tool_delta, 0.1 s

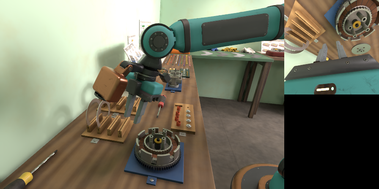R -26 257 434, -28 95 -11, 74 14 -65, 30. Camera 371, 0 39 92, 100 -1 0

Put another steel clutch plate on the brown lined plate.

R501480501513476540500
